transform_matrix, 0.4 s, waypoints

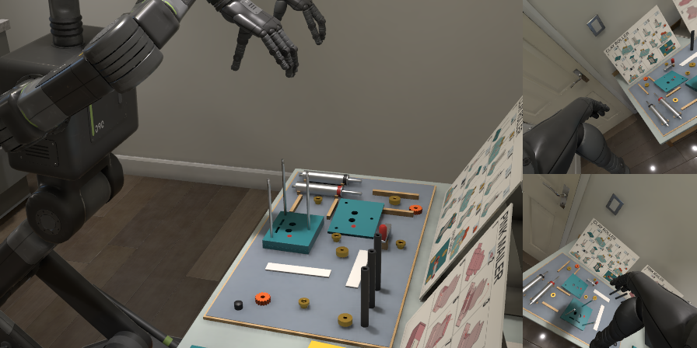R 435 28 372, 0 0 -100, 100 0 0, 96, tips 15 -12 123, 21 106 124, 4 106 125, -13 107 122, -28 104 102. L 396 370 326, 0 0 -100, -100 0 0, 96, tips 15 12 123, 21 -106 124, 4 -104 126, -13 -106 122, -28 -104 102. Base. Camera 895 -1253 821, -31 84 -45, 94 32 -6
right matrix: 0.000 1.000 0.000 0.435 1.000 0.000 0.001 0.028 0.001 0.000 -1.000 0.372; gripper: 0.096; thumb: 0.015 -0.012 0.123; index: 0.021 0.106 0.124; middle: 0.004 0.106 0.125; ring: -0.013 0.107 0.122; little: -0.028 0.104 0.102
left matrix: 0.000 -1.000 -0.003 0.396 -1.000 0.000 -0.003 0.370 0.003 0.003 -1.000 0.326; gripper: 0.096; thumb: 0.015 0.012 0.123; index: 0.021 -0.106 0.124; middle: 0.004 -0.104 0.126; ring: -0.013 -0.106 0.122; little: -0.028 -0.104 0.102
base: 0.000 0.000 0.000

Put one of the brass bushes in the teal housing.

right matrix: 0.000 1.000 0.000 0.436 1.000 0.000 0.003 0.027 0.003 0.000 -1.000 0.372
left matrix: 0.000 -1.000 -0.004 0.396 -1.000 0.000 -0.001 0.369 0.001 0.004 -1.000 0.326; gripper: 0.071; index: 0.016 -0.106 0.124; middle: 0.006 -0.045 0.079; ring: -0.010 -0.039 0.070; little: -0.022 -0.039 0.064
